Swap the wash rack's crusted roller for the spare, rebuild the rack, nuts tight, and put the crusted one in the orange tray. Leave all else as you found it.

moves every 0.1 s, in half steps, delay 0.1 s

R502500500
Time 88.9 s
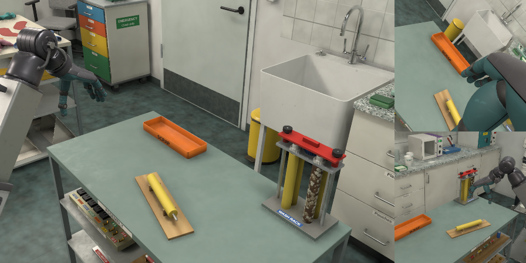C529 R420620499500600499554501584093t515490622i521603619m504605623r487605619l472601598e401587458

R502498500
R502492500e500492500
R504484501e502484500
R504474501e500474500
R502468500e500468500
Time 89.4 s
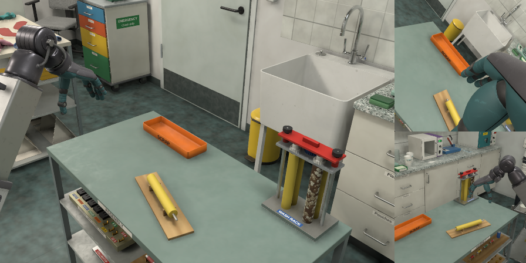C529 R420617499500600499554501584093t515490622i521603619m504605623r487605619l472601598e401584458

R502460500e500460500
R502452500e500452500
R504448501e500448500
R504448501e500448500
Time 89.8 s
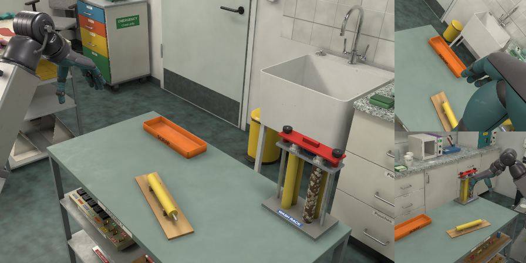C529 R420608498500600499554501584093t515490622i521603619m504605623r487605619l472601598e401574458

R502454500e500454500
R502458500e500458500
R502458500e500458500
R504454501e500454500
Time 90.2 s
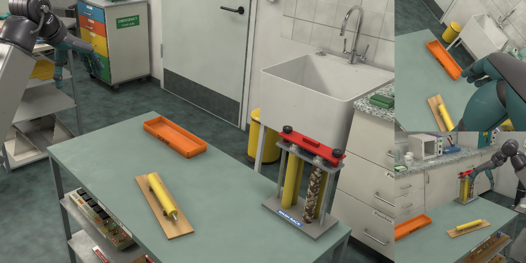C529 R420597498500600499554501584093t515490622i521603619m504605623r487605619l472601598e401564458

R503456503e502456502
R503458503e502458502
R502458500e500456500
R502454500e500454500
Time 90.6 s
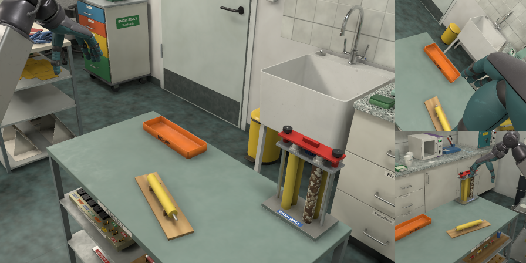C529 R420588499500600499554501584093t515490622i521603619m504605623r487605619l472601598e401554458

R502452500e500452500
R504454501e500454500
R504462501e500460498
R502460500e500460500
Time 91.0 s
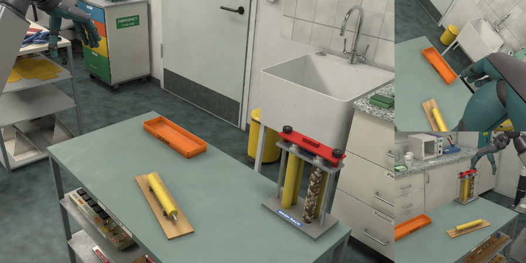C529 R420578499500600499554501584093t515490622i521603619m504605623r487605619l472601598e401545458

R502458500e500456500
R504456501e500456500
R504460501e502460500
R504460501e500460500
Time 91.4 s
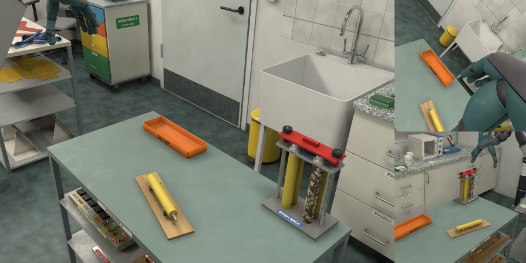C529 R420569499500600499554501584093t515490622i521603619m504605623r487605619l472601598e401535458

R502462500e500462500
R502464500e500462500
R504458501e500458500
R504456501e500456500
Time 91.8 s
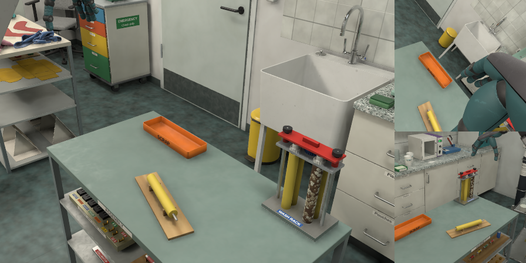C529 R420561498500600499554501584093t515490622i521603619m504605623r487605619l472601598e401527458

R504462501e502462500
R502464500e500464500
R502460500e500460500
R504462501e498460500
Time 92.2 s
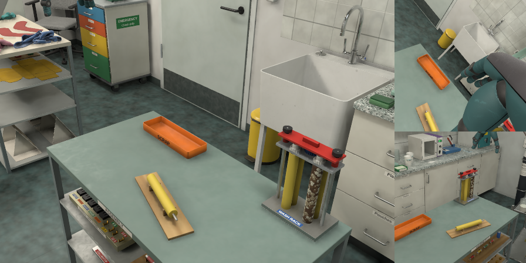C529 R420552498500600499554501584093t515490622i521603619m504605623r487605619l472601598e401518458

R504468501e500468502
R504478501e502478500
R504486501
R504492501
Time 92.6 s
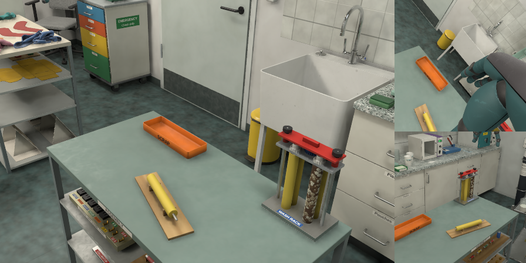C529 R420546498500600499554501584093t515490622i521603619m504605623r487605619l472601598e401513458

hold
hold
hold
R508508500498506502500
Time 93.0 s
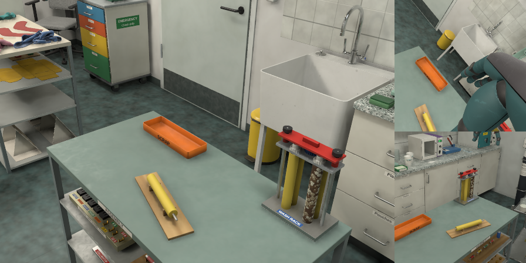C529 R420545498500600499554501584093t515490622i521603619m504605623r487605619l472601598e401513458

R516520500496512501500
R529536498491520502500
R538550496487528503500
R544558495485532505500
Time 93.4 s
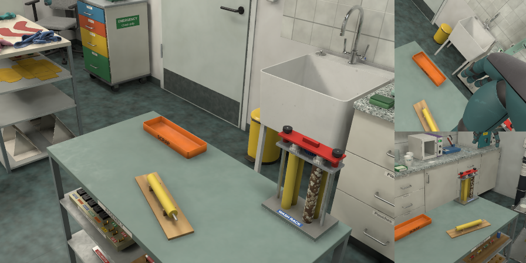C529 R425553497497600493566507575093t515490622i521603619m504605623r487605619l472601598e404518462

R548562494485532503500
R551568493485532503500
R553572493485534503500
R557576492485534503500
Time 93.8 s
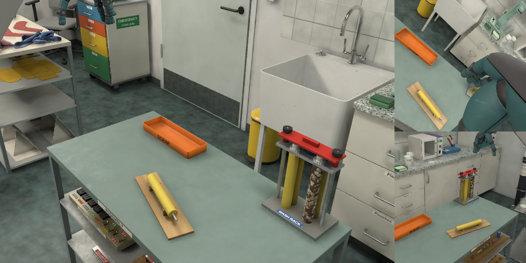C529 R434565495492599485580515558093t515490622i521603619m504605623r487605619l472601598e410528468

R559578491485532503500
R558576488487530503500
R551568491487528503500
R536548494489520502500
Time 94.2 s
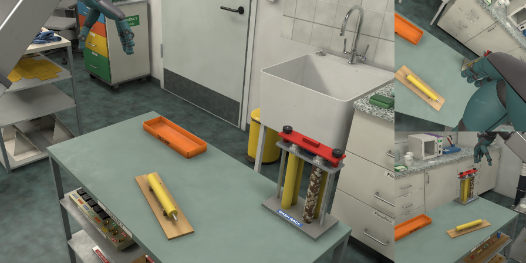C529 R445581492484596478590523536093t515490622i521603619m504605623r487605619l472601598e420541473

R521528497494512501500
R511512498
R504504499
hold
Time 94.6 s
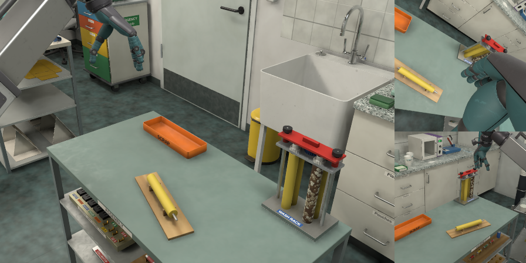C529 R449587491482595475593525528093t515490622i521603619m504605623r487605619l472601598e422544475

hold
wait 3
R503500503
hold
R504500501
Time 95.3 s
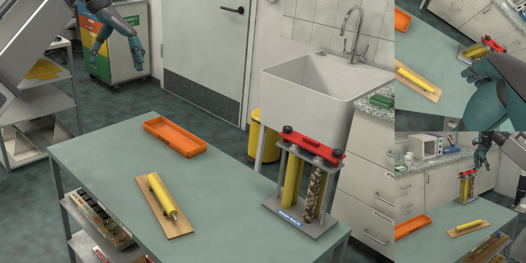C529 R449587492482595475593525528093t515490622i521603619m504605623r487605619l472601598e422544475

hold
hold
B500500499
B504497493
B510493481
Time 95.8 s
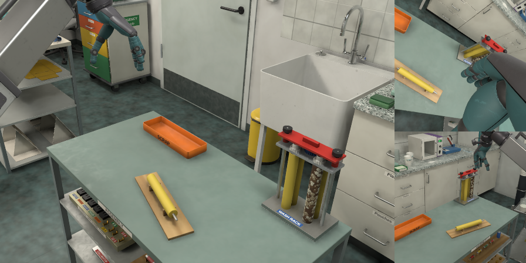C529 R449587491482595475593525528093t515490622i521603619m504605623r487605619l472601598e424544474

B517487468
B523482455
B529477444
B533474435
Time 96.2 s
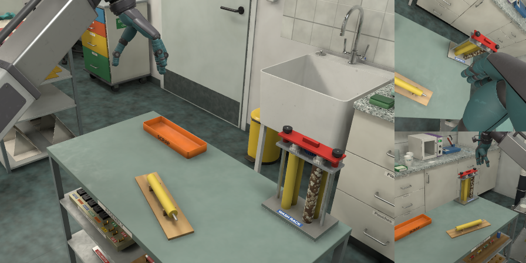C529 R478587481479595478596525515093t515490622i521603619m504605623r487605619l472601598e449544468

B536471429
B537469425
B537469424
B537470426
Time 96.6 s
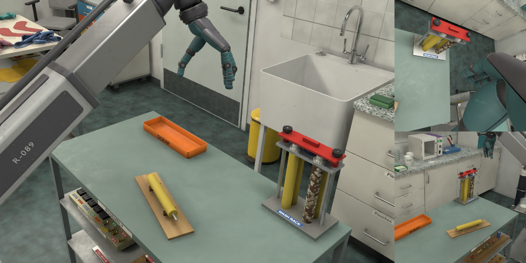C529 R515587460475595482597525497093t515490622i521603619m504605623r487605619l472601598e490544449

B535472431
B531475439
B526479449
B521484460
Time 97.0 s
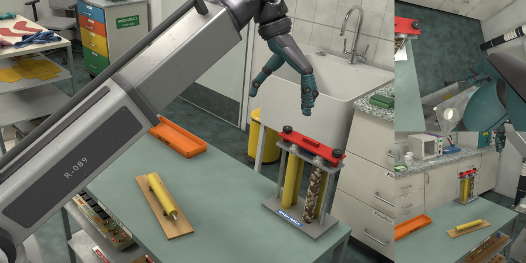C529 R549587431472595487594525478093t515490622i521603619m504605623r487605619l472602598e520544427

B514489473
B507495487
hold
hold
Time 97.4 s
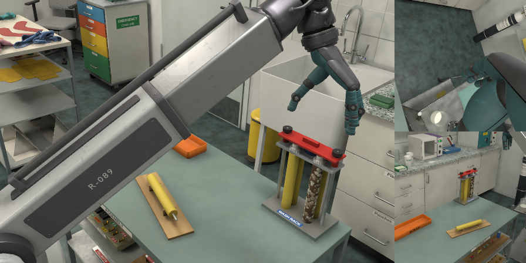C529 R559587419471595490593525472093t515490622i521603619m504605623r487605619l472602598e528544420

hold
hold
hold
hold
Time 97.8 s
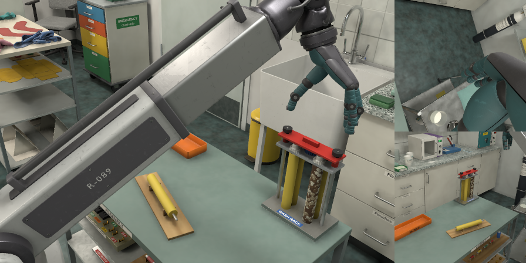C529 R559587420471595489593525472093t515490622i521603619m504605623r487605619l472602598e528544421

Ri501500500m501500500r500487503l500496502
Ri502500500r500461499l501477507
Ri502500500m502500500r502436478l506450499
Rr503443462l509442480
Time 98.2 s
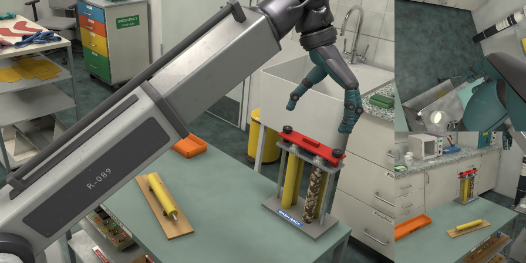C529 R559587420471595489593525472093t515490622i523603619m505605623r488566619l473578605e527544421

Rr503466461l508455468
Rr502488476l505479474
Rl502494489
Rt500501500i500499500m500499500r500499496l502498493
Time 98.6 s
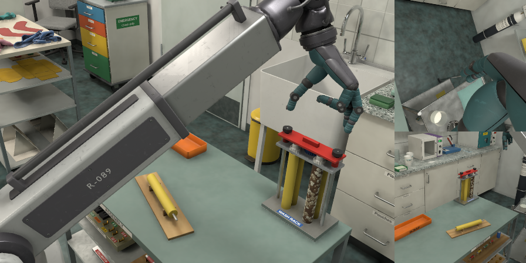C529 R559587420471595489593525472093t515490622i523603619m506605623r491532580l480533575e527544421

R504502501500504498500t500505500i500496501m500495500
R507506506501510496500t500508500i500493502m500492500r500500499
R519522525500520492500t500510500i500491503m500490500
R535540547501528488500t500511500i500491503m500489500
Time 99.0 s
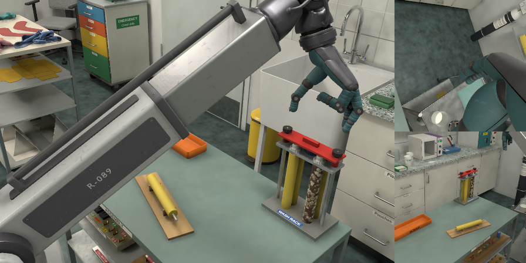C529 R560589422474596491591522465084t515498622i523597621m506598623r491532578l481532571e528546424

R546554561501528488500t500511500i500491502m500489500
R550558569501526488500t500511500i500492501m500489500
R552562571501524488500t500509500i500491501m500489500
R554562571501522488500t500507500i500490500m500489500
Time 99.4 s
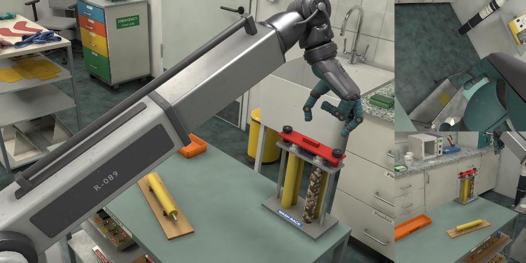C529 R573603438482598496583513445056t515512622i523584623m506582623r491532578l481532571e536557439

R552562569500522490500t500505500i500489500m500495500
R552564569502522490500t500505500i500492500m500495500
R552566569502522490500t500506500i500498500m500496500
R552564569503522488500t500505500i500498500
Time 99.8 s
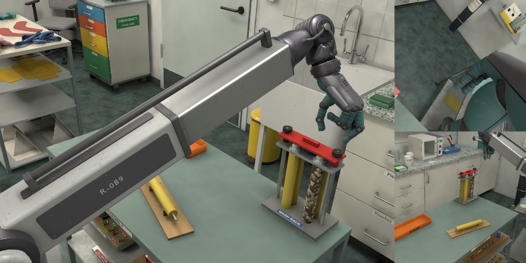C529 R584617453488599498573508432042t515518622i523576623m506575623r491532578l481532571e546569455

R551564567501526488500t500503499i500495499m500496499r500499499
R547562564501528486500t500496500i500498500m500499500
R535552547501526486500t500499500
R521538527503524488500t500501500i500501500m501500500
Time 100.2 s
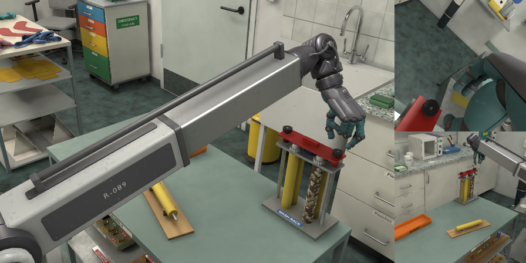C529 R593629465498600500559501419041t515518622i523574623m506574623r491531578l481532570e555582470

R510526510502516492500t501515497i500494499m500494498r500500497l501500498
R504516501t500503500i500501500m500501500r500501500l501500501
R500508498
Rr500500501
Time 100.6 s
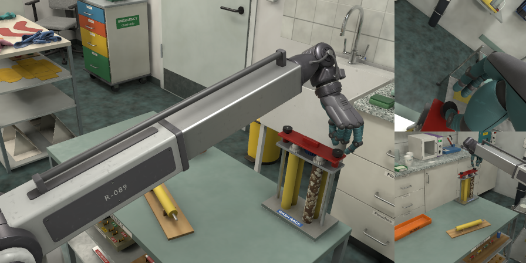C529 R594632466500600500554500416034t515524622i523573623m506573622r491532578l482532570e556586473

Ri500501500
hold
Rt500499500
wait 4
R501500494
hold
hold
